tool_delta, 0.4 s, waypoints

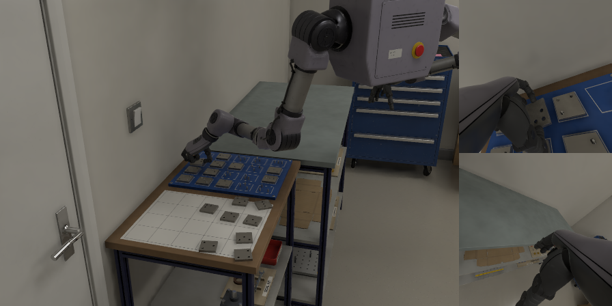R 634 613 1913, 0 100 0, -47 0 88, 96, tips 15 -12 123, 26 105 124, 5 106 125, -16 106 122, -40 102 103. L -142 768 1678, 3 99 15, 100 -2 -3, 28, tips 15 -17 109, 24 -75 110, 5 -45 63, -12 -43 55, -28 -40 51. Base. Camera 809, -1 40 92, 100 2 0

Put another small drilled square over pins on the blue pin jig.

R500500500500500500500 L595516515498500511485t502488497i499512496m500501501r500500500l500500500 B500499500
